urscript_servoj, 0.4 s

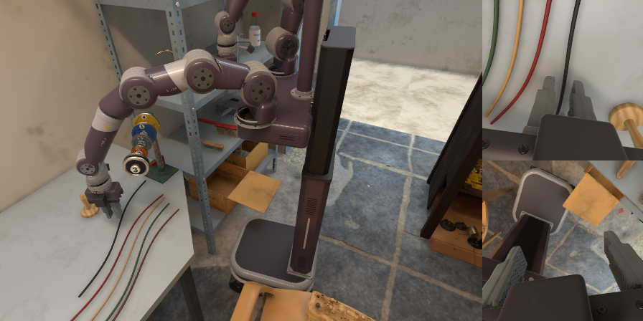R joints -36 -19 35 127 0 36 1, 237 -58 1139, 0 0 -100, 57 -82 0, 94. L joints 32 70 16 58 0 37 77, 479 456 875, -1 -1 -100, 94 33 -1, 20. Torso joints 843. Base. Camera -148 929 1599, 26 -74 -62, -95 -31 -3
servoj([-0.6310, -0.3285, 0.6191, 2.2095, 0.0032, 0.6365, 0.0246]) # right
rq_move(0) # right
servoj([0.5671, 1.2175, 0.2848, 1.0071, 0.0021, 0.6407, 1.3368]) # left
rq_move(200) # left
set_torso([0.843])
set_base([0.000, 0.000, 0.0000])

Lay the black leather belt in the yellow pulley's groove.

servoj([0.5712, 1.3108, 0.2794, 0.9408, -0.0018, 0.6043, 1.3978]) # left
set_base([0.000, 0.000, -0.0001])
